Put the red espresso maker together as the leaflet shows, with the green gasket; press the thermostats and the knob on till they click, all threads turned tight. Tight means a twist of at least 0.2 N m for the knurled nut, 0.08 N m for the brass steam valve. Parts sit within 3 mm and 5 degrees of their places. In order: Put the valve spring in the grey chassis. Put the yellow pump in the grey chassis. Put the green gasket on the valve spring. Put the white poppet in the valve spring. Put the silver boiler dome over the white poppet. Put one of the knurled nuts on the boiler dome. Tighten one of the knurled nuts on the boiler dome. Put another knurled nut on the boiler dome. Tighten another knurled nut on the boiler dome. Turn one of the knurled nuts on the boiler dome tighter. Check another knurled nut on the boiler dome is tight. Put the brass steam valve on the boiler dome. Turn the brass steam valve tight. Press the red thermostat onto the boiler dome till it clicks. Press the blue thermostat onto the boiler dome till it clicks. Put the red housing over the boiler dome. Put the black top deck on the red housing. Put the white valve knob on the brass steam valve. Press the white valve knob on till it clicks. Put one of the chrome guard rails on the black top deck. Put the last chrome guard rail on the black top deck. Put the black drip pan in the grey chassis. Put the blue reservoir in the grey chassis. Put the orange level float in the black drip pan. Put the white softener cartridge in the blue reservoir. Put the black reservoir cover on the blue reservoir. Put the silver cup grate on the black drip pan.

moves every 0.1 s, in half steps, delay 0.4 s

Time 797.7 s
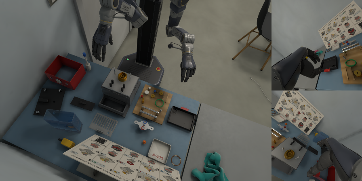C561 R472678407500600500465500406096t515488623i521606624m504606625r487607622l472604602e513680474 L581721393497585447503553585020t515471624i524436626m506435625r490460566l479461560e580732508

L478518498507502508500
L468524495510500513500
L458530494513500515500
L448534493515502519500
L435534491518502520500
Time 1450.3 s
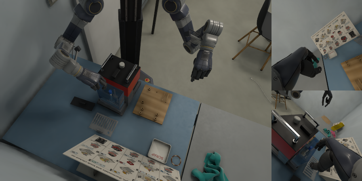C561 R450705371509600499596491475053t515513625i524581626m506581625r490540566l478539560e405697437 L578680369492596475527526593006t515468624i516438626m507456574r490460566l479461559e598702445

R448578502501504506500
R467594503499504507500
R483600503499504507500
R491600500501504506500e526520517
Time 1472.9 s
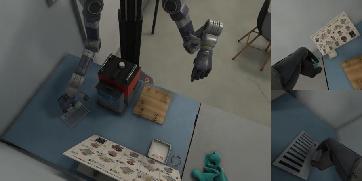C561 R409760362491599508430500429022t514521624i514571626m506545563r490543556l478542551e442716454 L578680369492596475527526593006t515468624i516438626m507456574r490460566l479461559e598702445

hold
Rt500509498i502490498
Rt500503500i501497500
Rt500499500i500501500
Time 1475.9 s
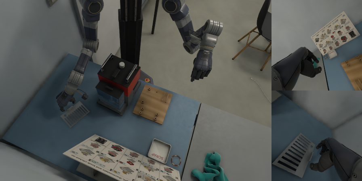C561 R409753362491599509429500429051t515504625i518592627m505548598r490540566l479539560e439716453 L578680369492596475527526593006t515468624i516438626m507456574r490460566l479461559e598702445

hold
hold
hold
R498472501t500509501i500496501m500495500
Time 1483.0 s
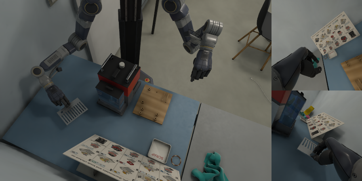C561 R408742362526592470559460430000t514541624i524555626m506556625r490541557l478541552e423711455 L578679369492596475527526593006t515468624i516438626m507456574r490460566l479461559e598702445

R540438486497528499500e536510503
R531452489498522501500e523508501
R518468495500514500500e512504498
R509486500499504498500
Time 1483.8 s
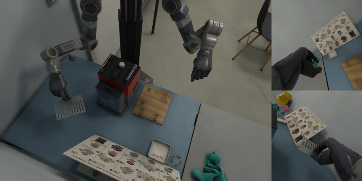C561 R419715358513591461529459413000t514541624i524555626m506556625r490543556l478542551e435715458 L578680369492596475527526593006t515468624i516438626m507456574r490460566l479461559e598702445

B493507491
B485515482
B477523473
B471530466
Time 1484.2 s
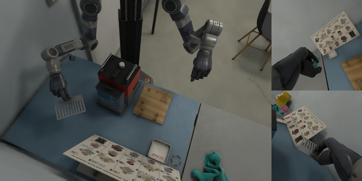C561 R419715358514591461529459414000t514541624i524555626m506556625r490543556l478542551e436715458 L578680369492596475527526593006t515468624i516438626m507456574r490460566l479461559e598702445

B466537459
B461542453
B458544449
R502498499 B457546447
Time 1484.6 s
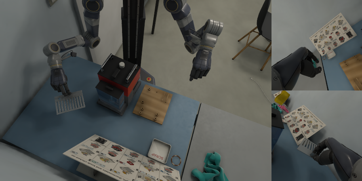C561 R418715376511591460522459412000t514541624i524555626m506556625r490543556l478542551e444715473 L578679373490596476535526590006t515468624i516438626m507456574r490460566l479461559e604702447

B457547446
Rt502514495i498491496 B458546447
B460543451
B463540455
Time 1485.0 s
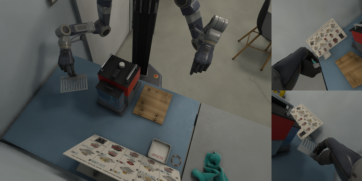C561 R422715405505591459510459409000t514541624i524555626m506556625r490543556l478542551e462715501 L580679381487596477546526585006t515468624i516438626m507456574r490460566l479461559e617702451

B468534461
B473527468
B480520476
B488513485
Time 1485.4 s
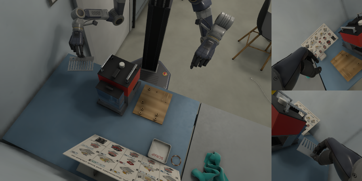C561 R432715441498591459494459409000t514541624i523555625m506556625r490543556l478542551e485715526 L584679390483596480560527575006t515468624i516438626m507456574r490460566l479461559e631702452

B495505494
hold
hold
hold
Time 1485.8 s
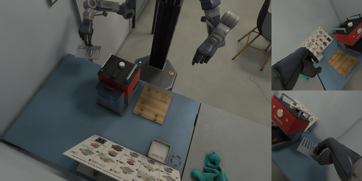C561 R438715456495591459488459410000t514541624i523555625m506556625r490543556l478542551e498715537 L586679394481596481566527570006t515468624i516438626m507456574r490460566l479461559e637702452

hold
hold
hold
hold
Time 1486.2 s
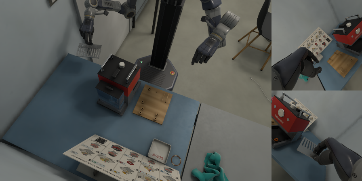C561 R437715456495591459487459410000t514541624i523555625m506556625r490543556l478542551e498715537 L585680393482597481566526570006t515468624i516438626m507456574r490460566l479461559e637702452

hold
hold
R501472502
R504446502
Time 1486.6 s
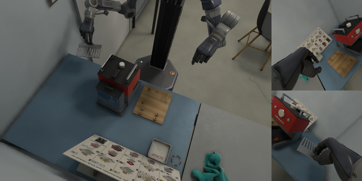C561 R438715456495591459487459410000t514541624i523555625m506556625r490543556l478542551e498715537 L585680394481596481566526570006t515468624i516438626m507456574r490460566l479461559e637702452

R504426500
R507416496500502500500
R514414488500504500500
R521416481497506499500
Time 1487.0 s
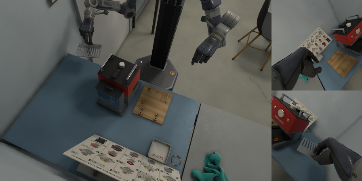C561 R438711456495591459487459410000t514541624i523555625m506556625r490543556l478542551e494714538 L585680394481596481566526570006t515468624i516438626m507456574r490460566l479461559e637702452

R532424471497508499500e442474496
R542436460499508498500i499492497m500491496
R552452450497508499500
R558468444498508501500
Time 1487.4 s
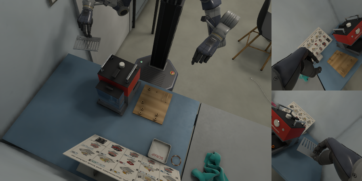C561 R440693454494591460485459410000t514541624i523555625m506556625r490543556l478542551e481709539 L585679394482596481566526570006t515468624i516438626m507456574r490460566l479461559e637702452

R561482442498506501500
R567490444497506499500
R573494454497508499500
R578496463500508500500e494494457
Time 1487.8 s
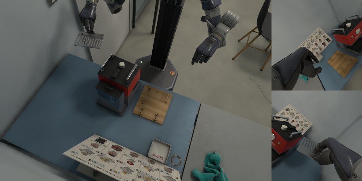C561 R450681444492591459479459411000t514540624i524555625m507556625r490543556l478542551e471704534 L585679394482596481566526570006t515468624i516438626m507456574r490460566l479461559e637702452

R585496475500508500500e496494456
R588496489497508499500e503498457
R590496504497506499500e510500460
R588496517500506500500
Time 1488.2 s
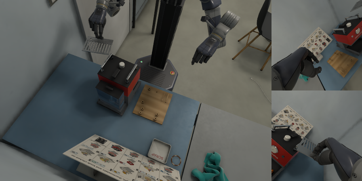C561 R467679431490591460474459413000t514540624i524555625m507556626r490543556l478542551e469703524 L585680393482596481566526570006t515468624i516438626m507456574r490460566l479461559e637702452

R587500527500508500500
R583508533499508498500
R579522533499506498500
R572540533500506500500e538522502
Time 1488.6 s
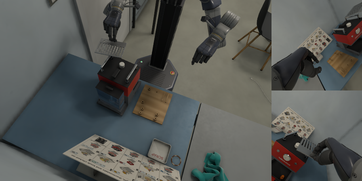C561 R484679431488591460469458415000t514540624i524555625m507556626r490543556l478542551e471703514 L585679393481596481566526570006t515468624i516438626m507456574r490460566l479461559e637702452

R557558527501508502500e544532537
R542570522500508500500e547534570
R529574515500508500500e526522577
R519572510498506501500e489502557
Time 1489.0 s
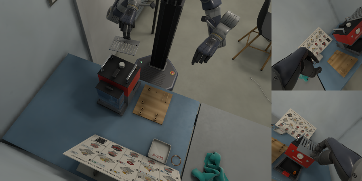C561 R504684438486591460464458417000t514540624i524555625m507556626r490543556l478542551e478707511 L585680393481596481566526570006t515468624i516438626m507456574r490460566l479461559e637702452

R510578506499504498500e458484535
R505586504501506497500t503515495i498493497m498491495e448476522
R502588503500506500500e455474514
R500586504500504500500e465480511
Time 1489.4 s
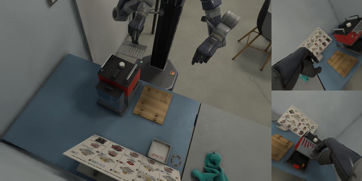C561 R511698441483591461459458419000t514540624i524555625m507556626r490543556l478542551e483711525 L586679394481596481566526570006t515468624i516438626m507456574r490460566l479461559e637702452

R500586504e474484508
R502586503
R499584503
R499580503
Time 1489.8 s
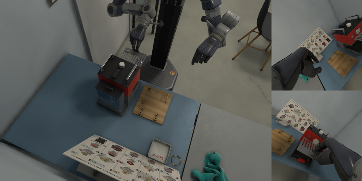C561 R512717441482590461456457421000t515540624i524555625m505556625r490543556l478542551e473706529 L585680393481596481566526570006t515468624i516438626m507456574r490460566l479461559e637702452

R499560503
R502536503
R501516502
hold
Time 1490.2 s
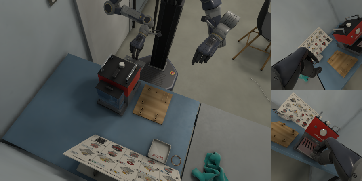C561 R512739441482590461455458421000t515540624i524555625m505556625r490543556l478542551e469704529 L585680393481596481566526570006t515468624i516438626m507456574r490460566l479461559e637702452

hold
hold
hold
hold
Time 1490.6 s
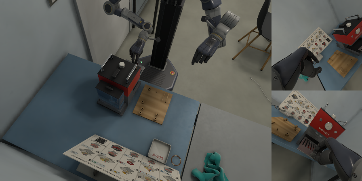C561 R512744441482591462455458421000t515540624i524555625m505556625r490543556l478542551e469704529 L585680393481596481566526570006t515468624i516438626m507456574r490460566l479461559e637702452

R491498489
R483498475
R478498462503500501500
R474498455
R472496454502500499500
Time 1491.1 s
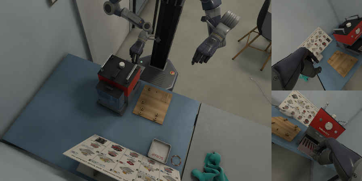C561 R511744440482591462455458421000t515540624i524555625m505556625r490543556l478542551e469704529 L585680394481596481566526570006t515468624i516438626m507456574r490460566l479461559e637702452

R473498456500500500500
R476506458490500506500
R480514461481502511500
R485514469481504511500
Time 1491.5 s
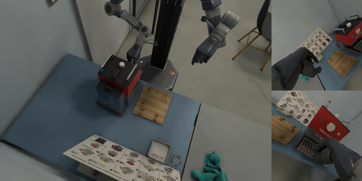C561 R505744429482592464455460420000t515540624i524555625m505556625r490543556l478542551e472705527 L585680393481596481566526570006t515468624i516438626m507456574r490460566l479461559e637702452

R489510481485502506500
R495504491490500503500
hold
hold
